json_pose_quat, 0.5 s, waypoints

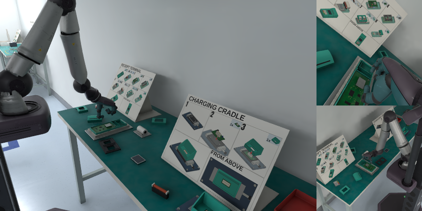R 431 102 79, 3 2 -100, 99 13 3, 24, tips 16 20 108, 16 74 109, 6 44 74, -10 41 65, -21 39 59. Base. Camera 93 -976 583, 48 80 -37, 86 -51 0
{"arm": {"position": [0.431, 0.102, 0.079], "rotation": [0.005, 0.659, 0.752, 0.019], "gripper": 0.024, "thumb": [0.016, 0.020, 0.108], "index": [0.016, 0.074, 0.109], "middle": [0.006, 0.044, 0.074], "ring": [-0.010, 0.041, 0.065], "little": [-0.021, 0.039, 0.059]}, "base": [0.000, 0.000, 0.000]}

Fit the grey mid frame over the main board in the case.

{"arm": {"gripper": 0.071, "thumb": [0.015, -0.012, 0.123], "index": [0.015, 0.105, 0.124], "ring": [-0.010, 0.040, 0.066], "little": [-0.022, 0.039, 0.059]}}
